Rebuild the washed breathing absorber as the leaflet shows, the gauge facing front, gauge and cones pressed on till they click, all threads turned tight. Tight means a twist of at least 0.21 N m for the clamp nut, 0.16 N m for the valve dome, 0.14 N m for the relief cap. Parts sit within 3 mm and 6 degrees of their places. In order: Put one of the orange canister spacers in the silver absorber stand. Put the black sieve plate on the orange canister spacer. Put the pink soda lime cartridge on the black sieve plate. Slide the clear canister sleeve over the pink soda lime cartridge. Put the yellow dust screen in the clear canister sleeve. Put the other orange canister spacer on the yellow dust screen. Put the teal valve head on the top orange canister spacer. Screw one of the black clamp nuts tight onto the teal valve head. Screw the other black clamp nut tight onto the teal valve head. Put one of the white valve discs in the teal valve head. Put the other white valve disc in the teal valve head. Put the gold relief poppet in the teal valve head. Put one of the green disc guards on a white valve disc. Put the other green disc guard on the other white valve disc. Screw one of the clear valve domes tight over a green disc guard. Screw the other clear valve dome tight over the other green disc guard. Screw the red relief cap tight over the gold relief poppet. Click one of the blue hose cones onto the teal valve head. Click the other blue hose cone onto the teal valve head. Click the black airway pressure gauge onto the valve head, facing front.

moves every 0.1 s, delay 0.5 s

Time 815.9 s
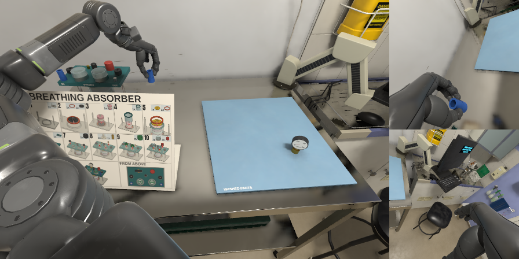C545 R633520233500600500567500574096t515488623i521606624m504606625r487607622l472604602e618534168 L458585404500600499437500422015t514468625i524439625m506438625r490457556l478458551e400555324 E541545

L462504517t500487496
L471513513500498501500
L484517507
L494517502t501490497i499505498
L500510499t501492498i499504499m500505498
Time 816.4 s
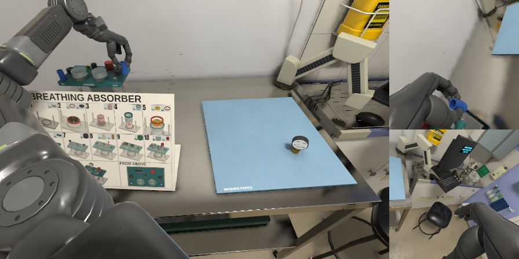C545 R633520233500600500567500574096t515488623i521606624m504606625r487607622l472604602e618534168 L432582416500600500442500419014t515468624i523439625m506438625r490457556l478458551e401555325 E541545

L501502499501500500500
Lt500492498
hold
hold
hold
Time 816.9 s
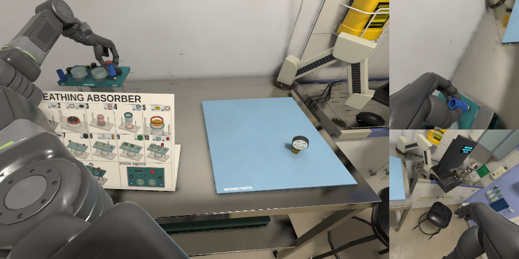C545 R633520233500600500567500574096t515488623i521606624m504606625r487607622l472604602e618534168 L418589422500600499444499417014t514467624i523439625m506438626r490457556l478458551e404555328 E541545

L503499500
L504499499
hold
hold
L501498500
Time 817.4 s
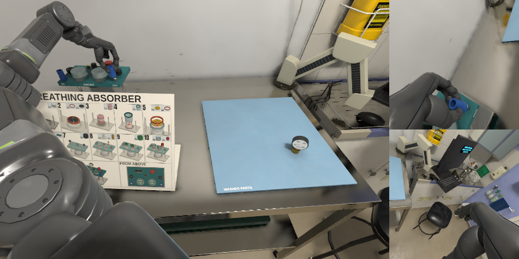C545 R633520233500600500567500574096t515488623i521606624m504606625r487607622l472604602e618534168 L418590422500600500444500417015t515468624i523438625m506438625r490457556l478458551e403555328 E541545

L502499499
L503502499501500500500
L502504498
L501504498501500500500
L501503499
L500503499
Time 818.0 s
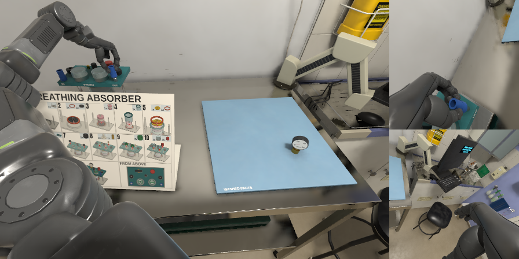C545 R633520233500600500567500574096t515488623i521606624m504606625r487607622l472604602e618534168 L419590422500600500444500417015t515468624i523438625m506438625r490457556l478458551e403555328 E541545

L501504500
L501504500
L502503500
L501503499
L501504499
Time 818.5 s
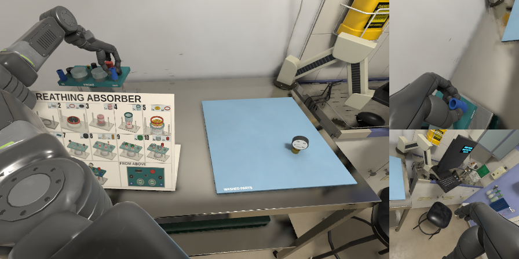C545 R633520233500600500567500574096t515488623i521606624m504606625r487607622l472604602e618534168 L420592421500600501444501417015t515468624i523438625m506438625r490457556l478458551e402555326 E541545

L501504499
L501499500
L501498500t500490497m500505498
Li500505498
hold
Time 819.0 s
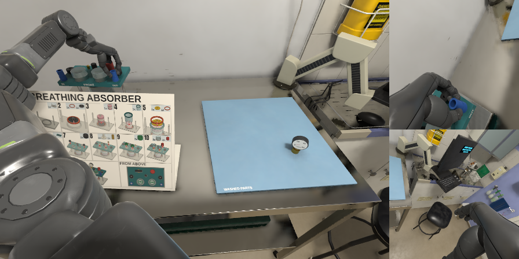C545 R633520233500600500567500574096t515488623i521606624m504606625r487607622l472604602e618534168 L419595421500600501444501417015t515468624i523438625m506438625r490457556l478458551e402555326 E541545

hold
hold
Lt500491498i499503499
Lt500489497i499504499
Lt501481494i498508498m500509496r500500501l501501501
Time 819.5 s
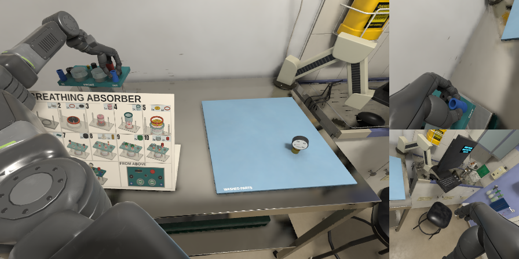C545 R633520233500600500567500574096t515488623i521606624m504606625r487607622l472604602e618534168 L419595421500600501444501417014t515468624i524439625m506438625r490457556l478458551e402555326 E541545

L502499499t503473490i498512496m499513494
L502501499i498513496
L501503500t503473489i498513495m499514494l500499500
L501505500t503472488i498514495m500515493r500500499
L501507500t504468486i497515494m500516493
L501508500t504465483i497517493m499518491
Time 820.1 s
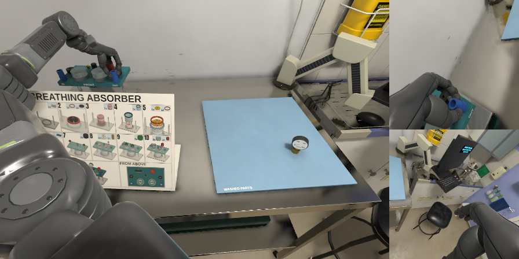C545 R633520233500600500567500574096t515488623i521606624m504606625r487607622l472604602e618534168 L419595421500600501444501417014t514468624i524439625m506438625r490457556l478458551e402555326 E541545

L501510500t505464482i497518493
L501512500
L501513501
L501515502t506465482i495516493l500500499
L501517502
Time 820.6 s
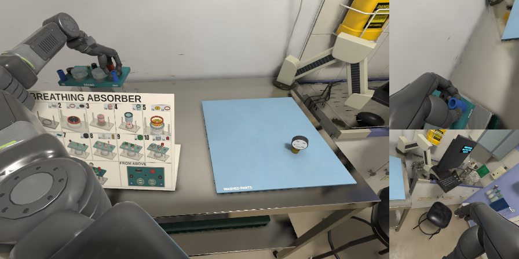C545 R633520233500600500567500574096t515488623i521606624m504606625r487607622l472604602e618534169 L419595422500600502444502417012t514467624i524440625m506439625r490457556l478458551e401555326 E541545

L501519502
L501520503
L500502504498500501500
hold
hold
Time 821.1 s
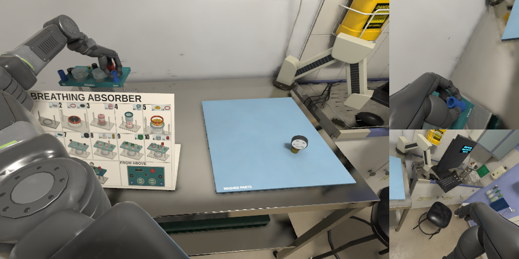C544 R633520233500600501567500574096t515488623i521606624m504606625r487607622l472604602e618535170 L419596422501600503444503417009t513464623i526442624m502439624r490457556l478458551e401555327 E541545

L501503502i496515494m503516493
hold
hold
hold
L502503502499501501500
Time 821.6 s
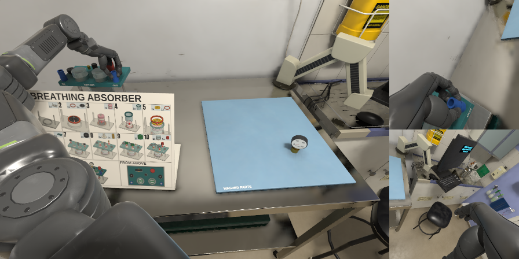C545 R633520233500600500567500574096t515488623i521606624m504606625r487607622l472604602e618534170 L419596422500600502444502417010t513466624i525442624m502440624r490457556l478458551e401555326 E541545

L502502502
L502500502499500500500m501518491
L502499502
L502498502
hold
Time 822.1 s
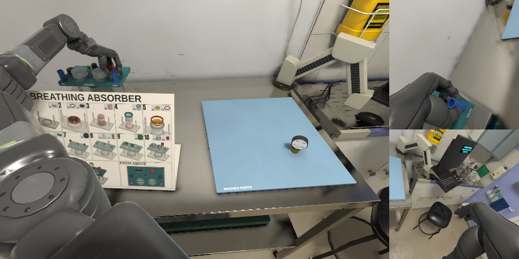C545 R633520233500600500567500574096t515488623i521606624m504606625r487607622l472604602e618534169 L419596422500600503444502417011t513465624i524441625m504439625r490457556l478458551e401555326 E541545

L502497502
hold
hold
hold
hold
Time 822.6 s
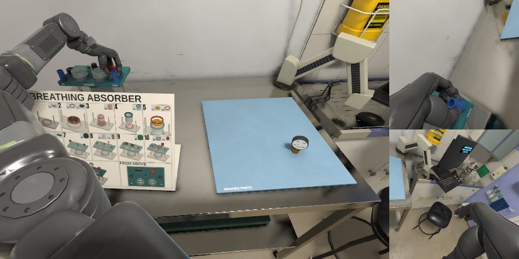C545 R633520233500600500567500574096t515488623i521606624m504606625r487607622l472604602e618534169 L420596421500600501444501417010t514465624i524441625m503439625r490457556l478458551e401555326 E541545

hold
hold
L501499500500500500500
hold
hold
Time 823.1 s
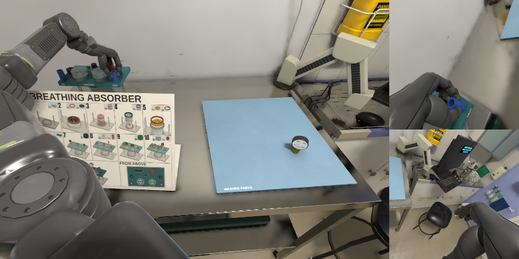C545 R633520233500600500567500574096t515488623i521606624m504606625r487607622l472604602e618534169 L420596421500600501444501417010t514465624i524441625m503439625r490457556l478458551e401555326 E541545

hold
L501499500
hold
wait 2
L501498501t504469486i497513495m502516492
L501496502t501486495i499505498m501507497
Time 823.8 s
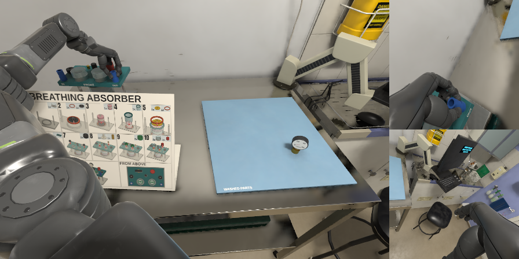C545 R633520233500600500567500574096t515488623i521606624m504606625r487607622l472604602e618534169 L419596421500600501444501417010t514465624i524441625m503439625r490457556l478458551e401555325 E541545

L501488502t500501500i500499500m500499500
L503479501
L512470497501499500500t500501500i499499500m500498500
L523470492t500500499i500499500m499497500
L535484487t500505500i500495500m500495500r500501502l500501501
L543500485500499500500t500511500i500490500m501490500r500501504l500501503
L546508484t501513500i500488500m503488500l501502506
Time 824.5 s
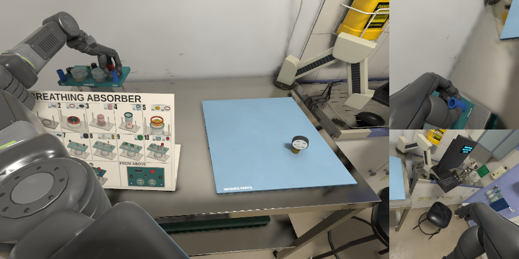C545 R633520233500600500567500574096t515488623i521606624m504606625r487607622l472604602e618534168 L419595421500600500443500418013t514467624i525439625m503438625r490457556l478458551e402555326 E541545

L546510484500499500500t501509500m503492500r500501506l501501504
L548510484m502497500
L547509484500499500500r500500503l501501503
L548509483r500500502
L547509483499499499500r500500502l501501503
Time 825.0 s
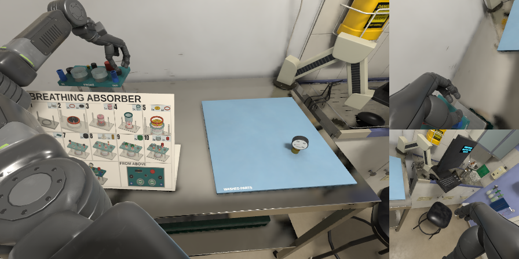C545 R633520233500600500567500574096t515488623i521606624m504606625r487607622l472604602e618534169 L433586417499600502445501417024t514472624i524434625m503432625r490458557l477459552e400555324 E541545

L547509484
L546509485500499500500r500500502
L541512486r500501501
L533514488500499500500
L520516493
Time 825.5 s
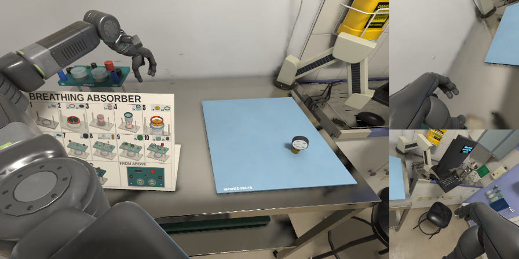C545 R633520233500600500567500574096t515488623i521606624m504606625r487607622l472604602e618534168 L457591408499600502446501416041t515481624i524425625m506424625r490459564l479461558e400555324 E541545

L508515497
L501509499
hold
hold
hold
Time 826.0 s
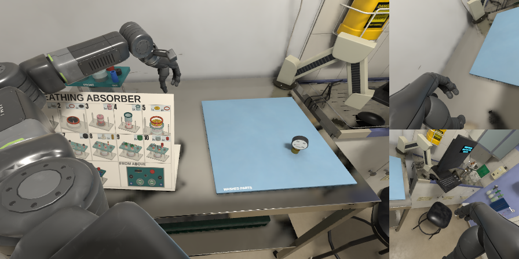C545 R633520233500600500567500574096t515488623i521606624m504606625r487607622l472604602e618534168 L480598399499600501448501415041t515481624i524425625m506424625r490460566l479461559e405556330 E541545

hold
hold
hold
L499499500
hold
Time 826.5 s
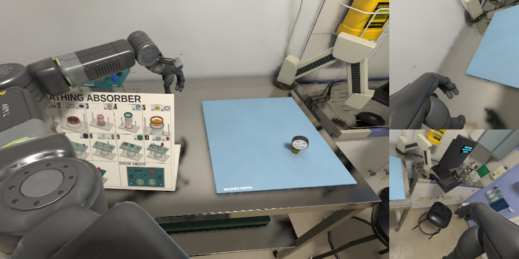C545 R633520233500600500567500574096t515488623i521606624m504606625r487607622l472604602e618534168 L482602399499600501448501415041t515481624i524425625m506424625r490460566l479461559e406557330 E541545

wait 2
B497503500
B490512500
B482522500
B479524500
B484519500
hold
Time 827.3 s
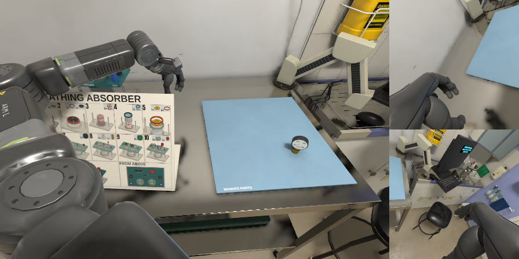C545 R633520233500600500567500574096t515488623i521606624m504606625r487607622l472604602e618534168 L481602399499600501448501415041t515481624i524425625m506424625r490460566l479461559e406557330 E541545

hold
hold
hold
hold
hold
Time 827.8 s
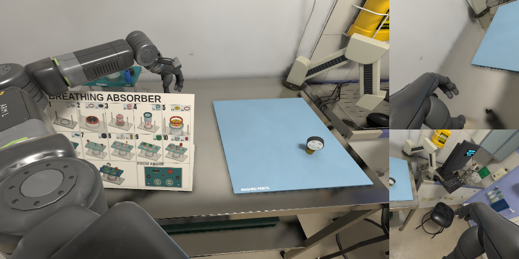C545 R633519233501600500567499574096t515488623i521606624m504606625r487607622l472604602e622534168 L482602399500600501448501415041t515481624i524425625m506424625r490460566l479461559e410557330 E541545

hold
hold
hold
hold
L504489498
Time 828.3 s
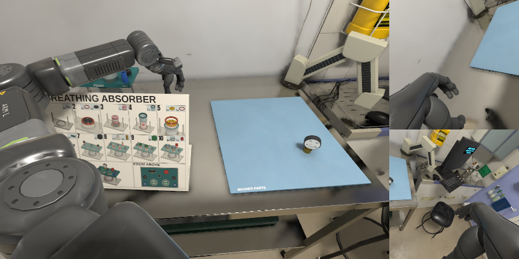C545 R633521233500600500567500574096t515488623i521606624m504606625r487607622l472604602e616534169 L481602399499600501448501415041t515481624i524425625m506424625r490460566l479461559e404557331 E541545

L505480495
L515477486
L526478476500499500500
L534478469
L536479467500499500500
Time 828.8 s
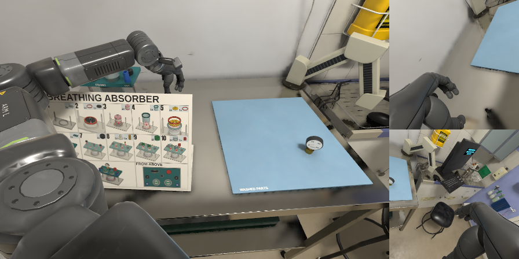C545 R633520233500600500567500574096t515488623i521606624m504606625r487607622l472604602e618534168 L481602399499600501448500415041t515481624i524425625m506424625r490460566l479461559e406557330 E541545

L537480466
L537481467500499500500
L537481467
L536481466499499500500e531495519
L536481466e535492519
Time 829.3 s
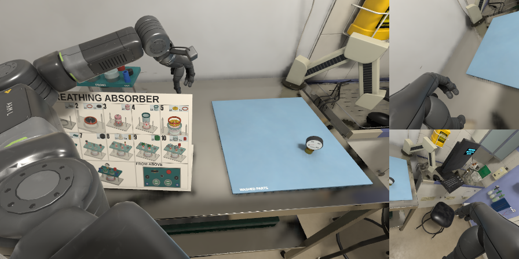C545 R633520233500600500567500574096t515488623i521606624m504606625r487607622l472604602e618534168 L493590388499600501449501414041t515481624i524425625m506424625r490460566l479461559e409557333 E541545

L536481467500499500500e538492517
L535483468e541491515
L533486470
L526501475
L520515481
